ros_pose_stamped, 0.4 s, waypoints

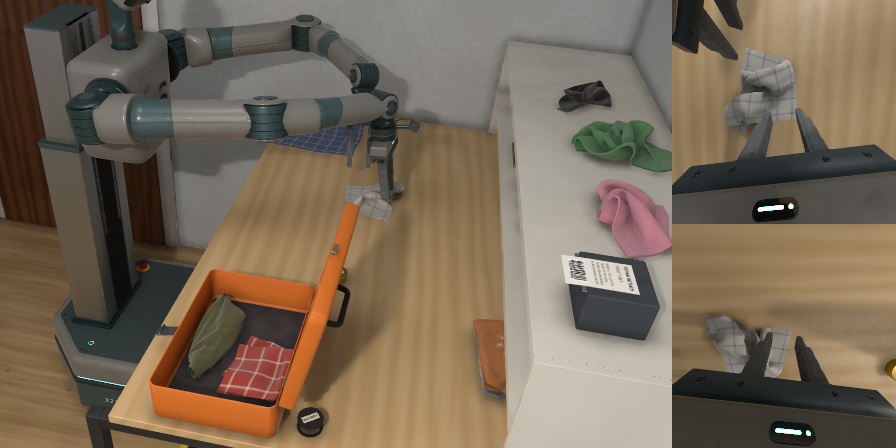R 794 12 89, 17 -2 -99, -11 -99 0, 42. L 692 140 93, 5 -24 -97, -97 -24 0, 44. Base. Camera 876 -1581 1068, -11 81 -57, 98 18 6
right_pose: {position: {x: 0.7936, y: 0.0118, z: 0.0894}, orientation: {x: 0.995, y: -0.055, z: 0.085, w: 0.007}}
right_gripper: {position: 0.0418}
left_pose: {position: {x: 0.6915, y: 0.1399, z: 0.0925}, orientation: {x: 0.781, y: -0.612, z: 0.095, w: 0.076}}
left_gripper: {position: 0.0443}
base: {forward: 0.0000, left: 0.0000, turn_left: 0.000}

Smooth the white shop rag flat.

right_pose: {position: {x: 0.7931, y: 0.0164, z: 0.0892}, orientation: {x: 0.995, y: -0.054, z: 0.084, w: 0.008}}
left_pose: {position: {x: 0.6915, y: 0.1444, z: 0.0917}, orientation: {x: 0.782, y: -0.611, z: 0.096, w: 0.077}}
base: {forward: -0.0001, left: 0.0000, turn_left: 0.001}
